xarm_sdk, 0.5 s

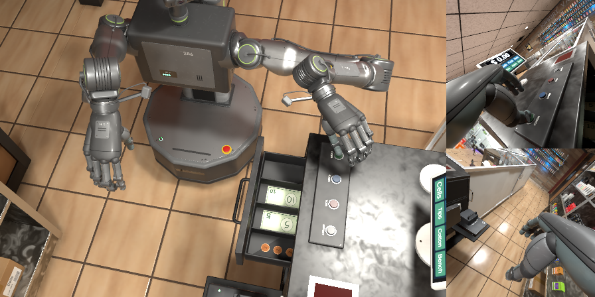R 708 53 1114, 3 4 -100, 100 7 3, 97, tips 18 -2 148, 25 112 150, 5 114 149, -15 114 145, -33 116 126. L 531 602 1019, 44 38 -82, -62 -53 -58, 51, tips 18 -21 148, 25 -89 149, 5 -89 149, -15 -90 145, -32 -92 130. Camera 1135 456 2118, -45 -15 -88, -21 98 -6
right.set_servo_cartesian([707.8, 52.7, 1114.1, 178.0, -2.3, 94.2])
right.set_gripper_position(720)
right.move_thumb(18.0, -1.6, 148.2)
right.move_index(25.0, 112.2, 149.7)
right.move_middle(4.8, 113.8, 149.1)
right.move_ring(-14.8, 113.9, 144.7)
right.move_little(-33.4, 115.8, 125.9)
left.set_servo_cartesian([531.1, 601.6, 1019.3, -144.7, 0.0, -49.5])
left.set_gripper_position(378)
left.move_thumb(17.7, -20.8, 148.0)
left.move_index(25.0, -89.3, 148.9)
left.move_middle(4.6, -89.3, 149.4)
left.move_ring(-15.4, -89.8, 144.7)
left.move_little(-32.4, -92.4, 130.0)

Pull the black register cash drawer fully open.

right.set_servo_cartesian([705.1, 99.1, 1057.2, 167.4, -11.3, 115.1])
right.set_gripper_position(437)
right.move_thumb(18.0, 18.6, 148.2)
right.move_index(24.9, 92.6, 149.7)
right.move_middle(4.8, 92.2, 149.1)
right.move_ring(-14.8, 92.3, 144.7)
right.move_little(-32.7, 100.3, 129.8)
left.set_servo_cartesian([526.4, 598.2, 1062.1, -139.5, 0.1, -49.6])
left.move_thumb(18.2, -21.3, 148.1)
left.move_index(24.6, -89.6, 149.1)
left.move_middle(4.3, -89.5, 149.5)
left.move_little(-32.4, -92.6, 130.0)
